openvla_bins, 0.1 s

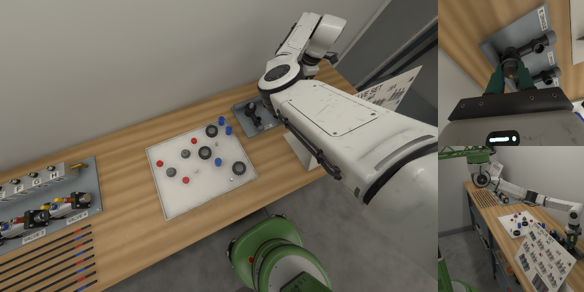R 351 -285 680, 0 37 93, 14 92 -37, 31. Base. Head -28 68. Camera 628, 0 -37 -93

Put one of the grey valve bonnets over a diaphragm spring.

128 130 133 128 128 128 1 128 128 128 128 128
